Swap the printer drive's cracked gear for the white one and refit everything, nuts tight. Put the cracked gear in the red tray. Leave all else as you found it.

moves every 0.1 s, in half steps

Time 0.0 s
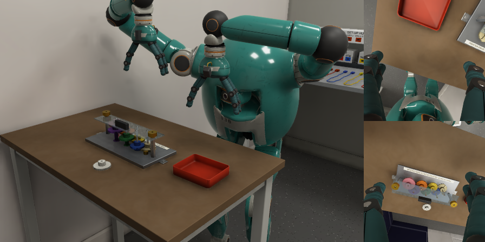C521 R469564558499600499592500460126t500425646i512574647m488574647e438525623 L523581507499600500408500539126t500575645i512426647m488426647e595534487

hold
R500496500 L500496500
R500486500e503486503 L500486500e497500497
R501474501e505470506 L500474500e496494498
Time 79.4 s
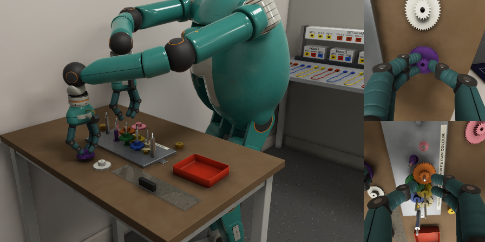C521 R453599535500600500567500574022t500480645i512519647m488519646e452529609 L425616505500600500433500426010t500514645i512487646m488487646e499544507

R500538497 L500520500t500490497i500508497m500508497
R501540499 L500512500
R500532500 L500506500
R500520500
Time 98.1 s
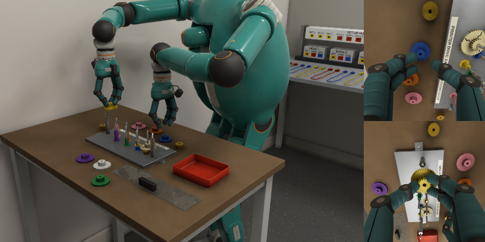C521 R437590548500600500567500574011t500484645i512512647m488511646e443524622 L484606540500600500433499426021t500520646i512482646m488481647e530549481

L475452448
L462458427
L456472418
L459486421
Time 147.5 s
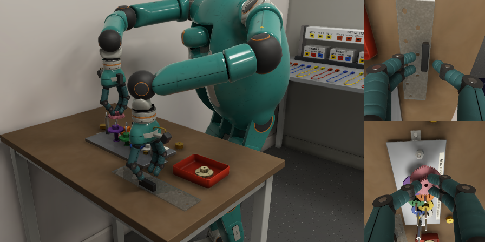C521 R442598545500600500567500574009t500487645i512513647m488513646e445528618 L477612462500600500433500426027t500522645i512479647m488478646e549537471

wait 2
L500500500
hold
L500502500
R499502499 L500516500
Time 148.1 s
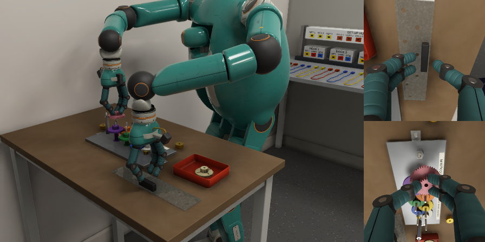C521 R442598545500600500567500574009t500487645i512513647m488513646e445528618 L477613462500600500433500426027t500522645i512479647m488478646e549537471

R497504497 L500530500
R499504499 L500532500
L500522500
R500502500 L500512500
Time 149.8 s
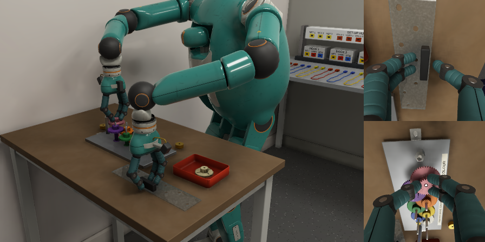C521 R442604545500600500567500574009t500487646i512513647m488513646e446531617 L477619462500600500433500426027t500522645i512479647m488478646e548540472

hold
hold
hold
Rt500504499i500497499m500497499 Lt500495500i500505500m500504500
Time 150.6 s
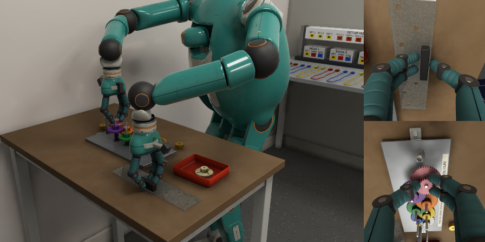C521 R442605545500600500567500574013t500485646i512514647m488515647e446531617 L477619462500600500433500426017t500517645i512484647m488483646e548540472

Rt500491500i500508500m500508500 Li500506500m500504500
Rt500489500i500513500m500513500 Li500503499m500504500
Rt500492499i500509499m500508500 Lt500501500i500501499m500504500
Ri500505500 Lm500504500
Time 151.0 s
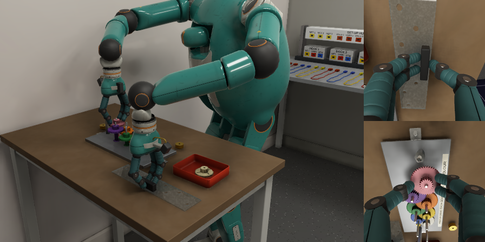C521 R442605545500600500567500574034t500474646i512525647m488526647e446531617 L477618462500600500433500426012t500515646i512487647m488487647e548540472

Ri500501500 Lt500495498i500505498m500502499
Lt500486494i500510496m500507497
Lt500479490i500516493m500512494
R500496500 L500494500t500478490i500517493m500514494
R500486500500498500500 L500484500t500480490m500514494
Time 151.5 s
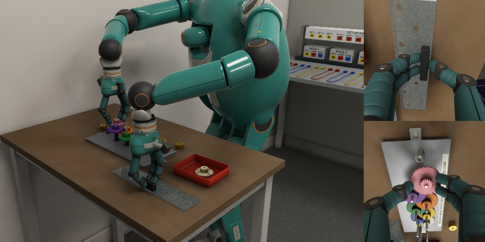C521 R442605545500600500567500574035t500474645i512526647m488526647e446531617 L477618462500600500433500426008t500513645i512488646m488488646e548540472

R500476500500496500500 L500472500i500517493
R500470500500494500500 L500466500i500518492
R497468503500494500500 L497460505
R494470508500494500500 L492456515
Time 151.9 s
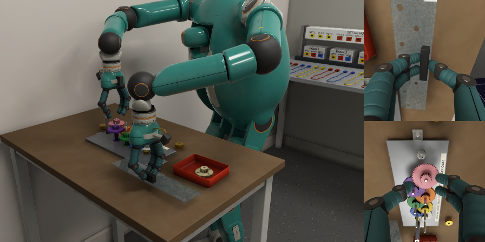C521 R442599545500600500565500576035t500474645i512526647m488526647e445528618 L477612462500600500433500426008t500512645i512488646m488488646e549537471

R489474515500492500500 L485454535
R482480524500492500500 L479454554
R475486535500494500500 L470456572
R471494542500494500500 L464456586
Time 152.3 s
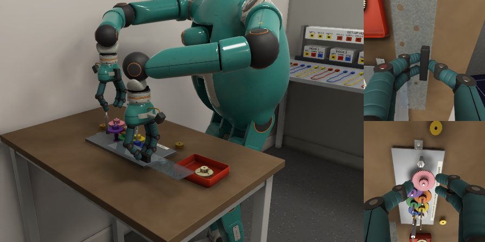C521 R438594550500600500560500580035t500474645i512526647m488526647e442525623 L472601473500600500433500426008t500512645i512488646m488488646e546534471

R469502544500492500500 L462460593
R469512544501492499500e485498540 L462466593
R469524544501492499500e486504539 L461474594
R468536542500492500500e489516539 L461482594
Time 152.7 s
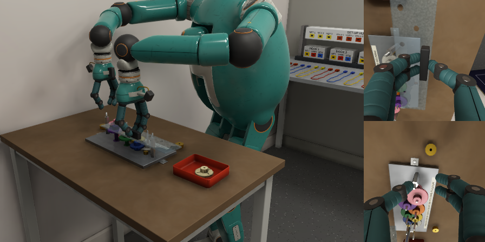C521 R432596559500600500555500583035t500474645i512526647m488526647e438525632 L464594494500600500433500426008t500512645i512488646m488488646e536534474

R469548541500492500500e492524536 L462490596
R474554537500494500500e494524529 L461494594
R480554529500494500500e497526521 L465500587
R486548518500492500500e502526511 L469504579
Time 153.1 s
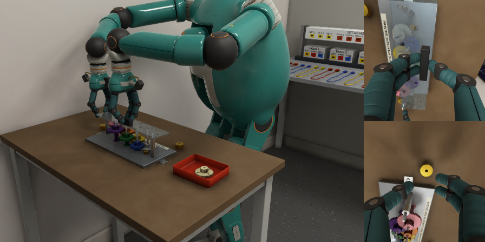C521 R426607567500600500551500586035t500474645i512526647m488526647e437531638 L456593514500600500433500426008t500512645i512488646m488488646e523537481

R492536509500494500500e504520504 L475504562
R497524503500496500500e503512500 L485506540
R500512500 L492506521
hold
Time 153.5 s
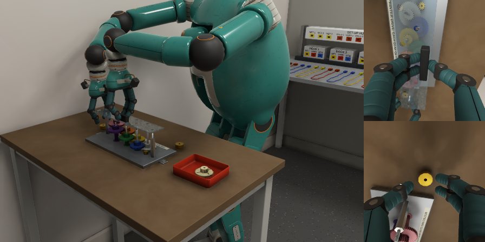C521 R425613569500600500548499588035t500474645i512526647m488526647e438534639 L452594523500600500433500426008t500512645i512488646m488488646e516539486

L499502501
L500500500
hold
hold
R501514501 L500500500
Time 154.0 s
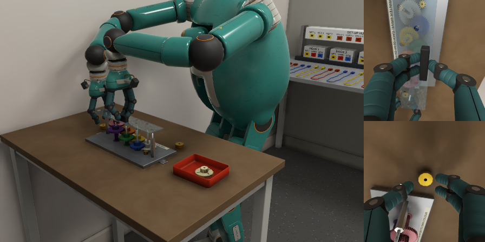C521 R425613569500600500548500588035t500474645i512526647m488526647e438534639 L452594524500600500433500426008t500512645i512488646m488488646e516539486

R503530503 L500502500
R503532503 L500506500
R500522500 L500506500t500482491m500515493
R501512499 L500506500
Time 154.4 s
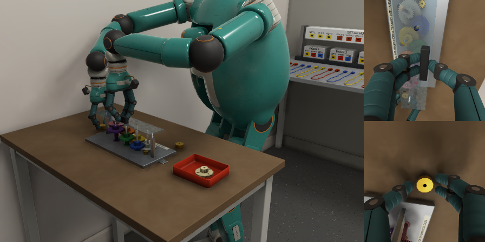C521 R425619569500600500548500588035t500474645i512526647m488526647e438537638 L452595524500600500433500426008t500513645i512488646m488488646e516539486

L500506500
L500506500
L500506500
L500506500
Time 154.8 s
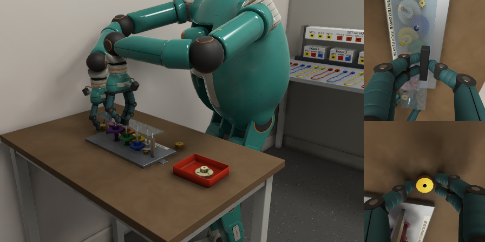C521 R425619569500600500548500588035t500474645i512526647m488526647e439538638 L452597524500600500433500426008t500513645i512488646m488488646e516540486

L500506500
hold
hold
hold
L501506501
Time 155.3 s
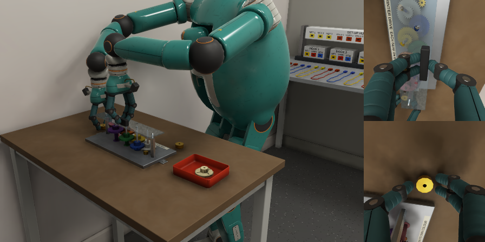C521 R425619569500600500548500588035t500474645i512526647m488526647e438538638 L452597524500600500433500426008t500513645i512488646m488488646e516541486

L501514501
L501514501
L500508500
hold
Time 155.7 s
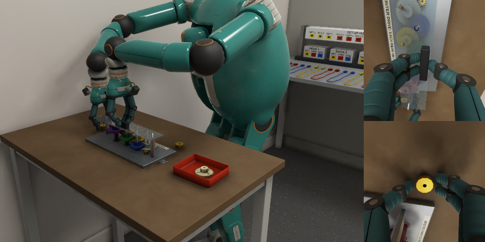C521 R425619569500600500548500588035t500474645i512526647m488526647e438538638 L452600524500600500433500426008t500513645i512488646m488488646e517542486

hold
hold
Lt500491496i500510496m500508497
Lt500499500i500501500m500501500
Lt500501500i500498500m500498500
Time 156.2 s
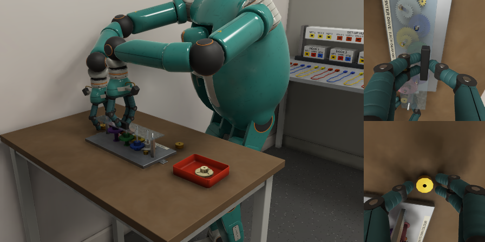C521 R425619569500600500548500588035t500474645i512526647m488526647e438538638 L452600524500600500433500426010t500514645i512488647m488487646e517542486

Lt500502500i500497500m500497500
Lt500503500i500496500m500496500
Lt500508500i500491500m500492500
Lt500511500i500489500m500490500
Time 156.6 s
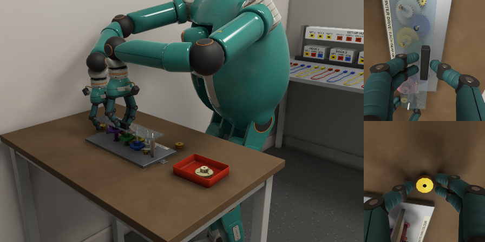C521 R425619569500600500548500588035t500474645i512526647m488526647e438538638 L452600524500600500433500426021t500520646i512481647m488481646e517542486

Lt500509500
Lt500505500
hold
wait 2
L500494500500498500500
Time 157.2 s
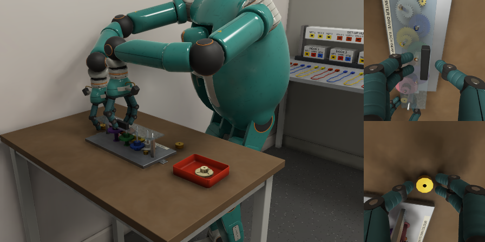C521 R425619569500600500548500588035t500474645i512526647m488526647e438538638 L452600524500600500433500426035t500527646i512474647m488475646e517542486

L500484500500494500500
L500474500500488500500
L500470500500482500500
L506472500500480500500
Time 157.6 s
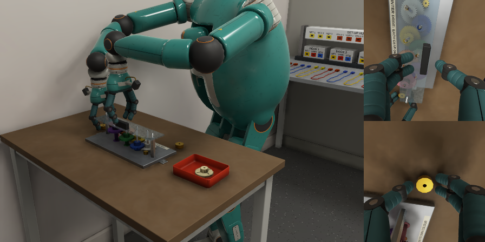C521 R425619569500600500548500588035t500474645i512526647m488526647e438538638 L452595524500600500439500421035t500527646i512474647m488475646e516540486

L514480501500478500500
L528488502500476500500
L548492503500478500500
L565498501500478500500
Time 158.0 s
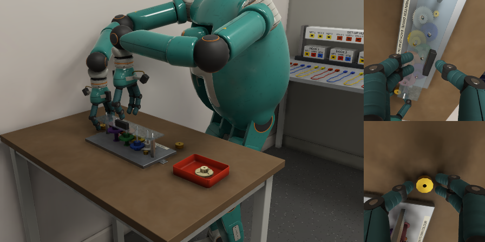C521 R425619569500600500548500588035t500474645i512526647m488526647e438538638 L458592525500600500453500411035t500527646i512474647m488475646e521539483

L578504503499478499500
L583510503499478499500
L583516503500476500500
L583524503500476500500
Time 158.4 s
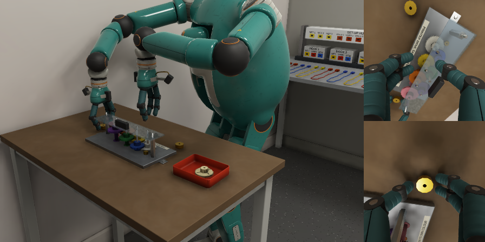C521 R425619569500600500548500588035t500474645i512526647m488526647e438538638 L476594525500600500470500405035t500527646i512474647m488475646e533540477

L583530503501478499500
L579540504501478499500
L571552504500478500500
L555558502500478500500
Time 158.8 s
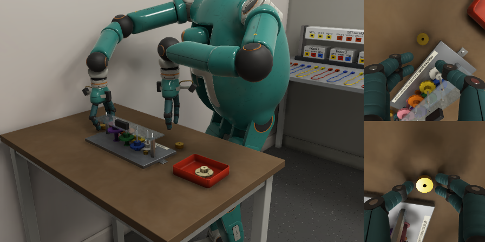C521 R425619569500600500548500588035t500474645i512526647m488526647e438538638 L493603526499600500486500401035t500527646i512474647m488475646e546543473

L537556502499478499500
L520546501499480499500
L508530500500486500500
L501514499
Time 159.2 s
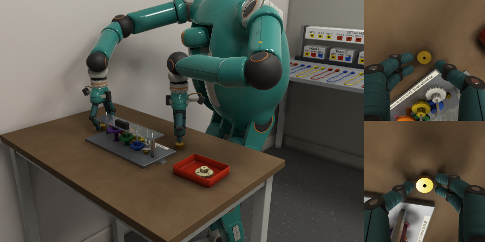C521 R425619569500600500548500588035t500474645i512526647m488526647e438538638 L498612526500600500501500400035t500527646i512474647m488475646e552548474

L500504500500498500500
hold
hold
L497516500e499500501
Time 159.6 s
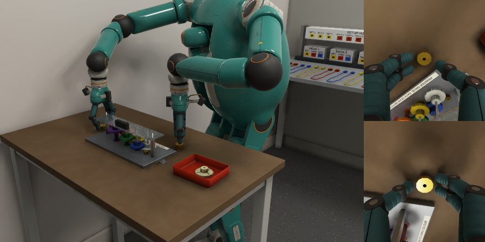C521 R425619569500600500548500588035t500474645i512526647m488526647e438538638 L498613526500600500502500400035t500527646i512474647m488475646e552549474

L497530500
L500530500
L503524500
L500512500
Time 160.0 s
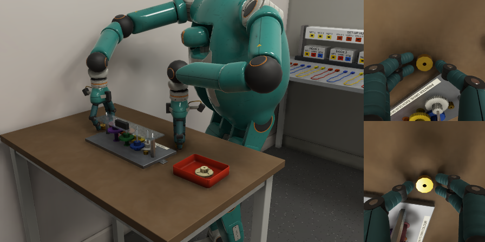C521 R425620569500600501548499588035t500474645i512526647m488526647e439538638 L498619526500600500502500400035t500527646i512474647m488475646e552551475

hold
hold
hold
Rt500505500i500495500m500495500 Lt500495500i500505500m500504500
hold
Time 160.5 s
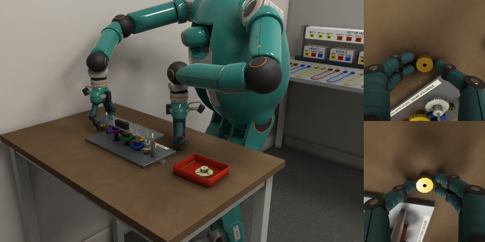C521 R425619569500600500548500588031t500476645i512524647m488524647e439538638 L498619526500600500502500400031t500525646i512476647m488477646e552551475

Ri500495500m500495500 Lt500495500i500505500m500504500
Rt500505500i500495500m500495500 Lt500495500i500505500m500504500
Ri500495500m500495500 Lt500495500i500505500m500504500
Rt500505500i500495500m500495500 Lt500495500i500505500m500504500
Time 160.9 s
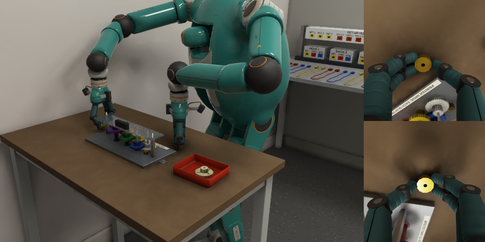C521 R425619569500600500548500588022t500480646i512519647m488519647e439538638 L498619526500600500502500400022t500520646i512481647m488480646e552551475

Rt500499500i500495500m500500499 Lt500499499i500501499m500501500
Rt500503499i500497499m500497499 Lt500493497i500505498m500504499
Rt500510496i500493497m500492497 Lt500487495i500510496m500509497
Rt500516494i500491496m500488496 Lt500483493i500513495m500512495
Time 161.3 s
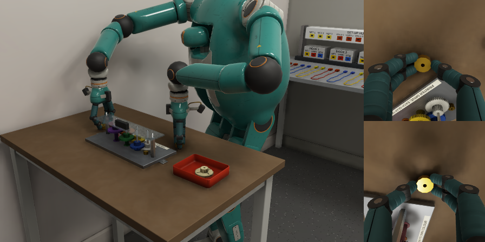C521 R425619569500600500548500588020t500480645i512517647m488518646e439538638 L498619526500600500502500400020t500518645i512482646m488481647e552551475

R500492500t500512495i500493497m500491497 L500492500500498500500t500485494
R500478500500498500500t500511496i500493497 L500478500500494500500t500485494m500513496
R500464500499496501500i500492497m500491497 L499462499500488500500i500512496m500512496
R500454500500492500500 L499452499500480500500
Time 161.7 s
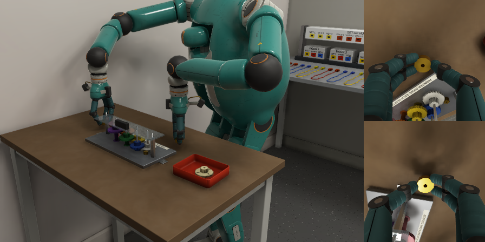C521 R425614569500600500546500589019t500482645i512517646m488518646e438535639 L498613526500600500508500400019t500518645i512483646m488481646e552549474

R499448499500492500500 L496448496500474500500
R500446500500492500500t500513496i500490497m500489497 L489444488500472500500
R500446500500490500500t500514494i500489496m500488496 L476444476500472500500
R499446501500490500500t500515494i500488496m500487496 L460448458500472500500
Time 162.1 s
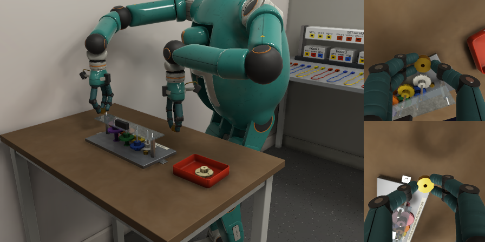C521 R425602569499600500539500592018t500482645i512517646m488518647e437529641 L494601522500600500529500404019t500518645i512483646m488481646e551544473

R512452481500492497500 L444454443500472500500
R534460445501492499500e510476451 L434462433500472500500
R548474419500490500500e518484425 L436474431500472500500
R554488414500492500500e529496418 L443486436500472500500
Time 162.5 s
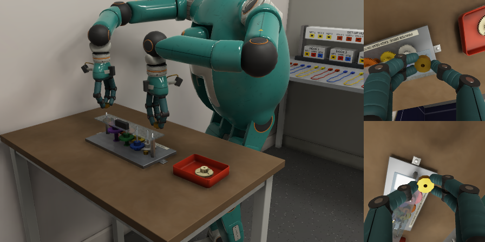C521 R431595559500600500534500594018t500482645i512516646m488518647e438524632 L482595510500600500546500411019t500518645i512483646m488481646e547539472

R543500434500494500500e526504436 L453496451500474500500
R520502469499494501500 L469502469499474501500
R503508495 L484506485499476501500
L492504494499484501500
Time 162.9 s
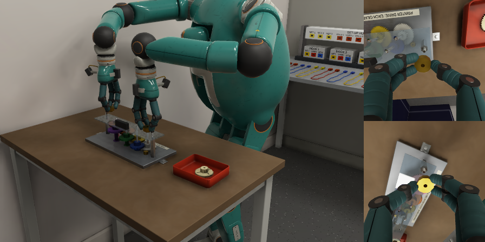C521 R437595550500600500530500595018t500482645i512516646m488518647e442525623 L475595502500600500563500422019t500518645i512483646m488481646e544540473

L499504499500492500500
hold
hold
hold
R490500504 L507500505
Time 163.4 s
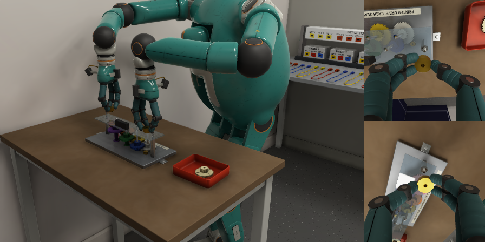C521 R437596550500600500530500595018t500482645i512516646m488518647e442525624 L475595502500600500566500425019t500518645i512483646m488481646e544540473

R480500505 L512500508
R481500503 L515500511
R486500502 L514500509
L509500508
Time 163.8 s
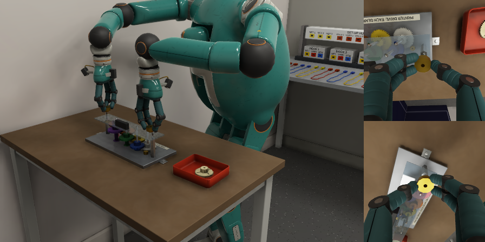C521 R433596551500600500530500595018t500482645i512516646m488518647e442525624 L477595504500600500566500424019t500518645i512483646m488481646e546540473

L507500505
R500502500
R500504500
R500506500 L500502500
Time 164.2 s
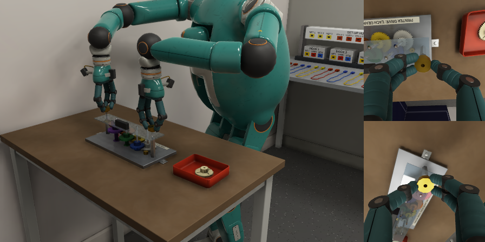C521 R433596551500600500530500595018t500482645i512516646m488518647e442526624 L478595504500600500566500424019t500518645i512483646m488481646e546540472

R500506500 L500504500
R500508500 L500506500m500513495
R500508500 L500506500
L500506500
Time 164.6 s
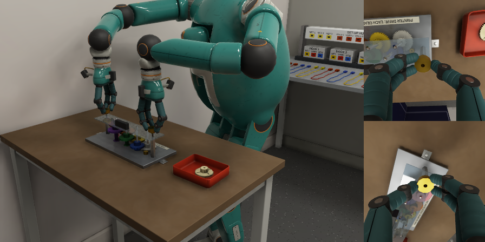C521 R433598551500600500530500595018t500482645i512516646m488518647e442527624 L478596504500600500566500424019t500518645i512483646m488481646e547540473

L500506500
hold
hold
hold
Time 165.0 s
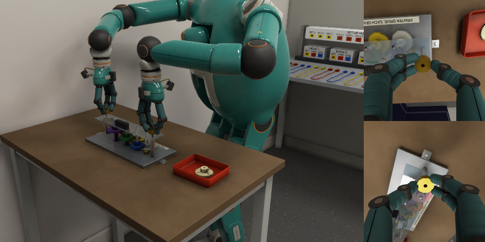C521 R433598551500600500530500595018t500482645i512516646m488518647e442527624 L478597504500600500566500424019t500518645i512483646m488481646e547541473

R500506500 L501506501
R500512500 L501512501
L500510500
L500504500
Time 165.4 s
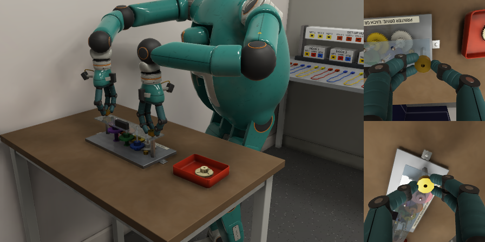C521 R433599551500600500530500595018t500482645i512517646m488518647e442528624 L478599504500600500566500424019t500518645i512483646m488481646e547542473

hold
hold
R500502500500520500500 L501500501500518500500
R500502500500544500500 L501500501500542500500
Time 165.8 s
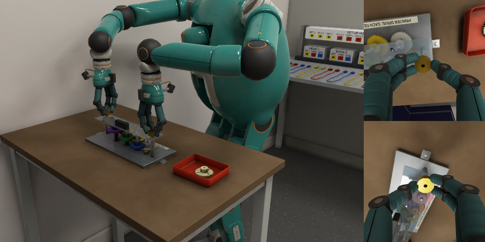C521 R433599551500600500540500592018t500482645i512516646m488518647e442528624 L478599504500600500558500419018t500518645i512483646m488482646e547542473

R500502500500572500500 L501500501500572500500e497484497
R500502500500598500500 L501500501501598499500i500510497
R500502500500610500500e500498497 L501500501501610499500
R501502499501612501500 L501500501500612500500
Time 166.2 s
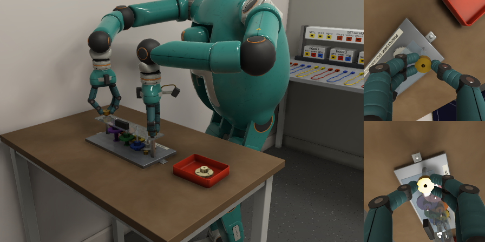C521 R433599551500600500590500543018t500482645i512517646m488518647e442528624 L478599504500600500491500400018t500518645i512483646m488482646e546538472

R501502499501612501500 L503500503500612500500
R501502499500612500500 L503500503501612499500
R501502499500612500500e499500499 L503500503501612499500
R503502497500612500500 L504500502501612499500
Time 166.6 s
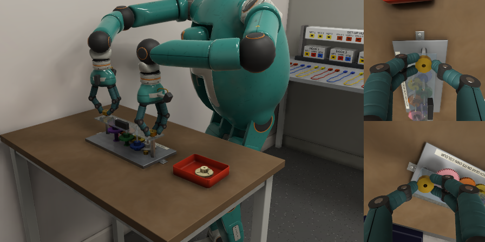C521 R433599551500600500593500462018t500482645i512516646m488517646e442528624 L478599504499600500421499439019t500519645i512484646m488483645e546536472

R502502496501612501500 L505500503501612499500
R502502496501612501500 L505500503501612499500
R502502496500614500500e501500499 L505500503501612499500
R500502497499614501500 L504500502501612499500i500507497m500510496
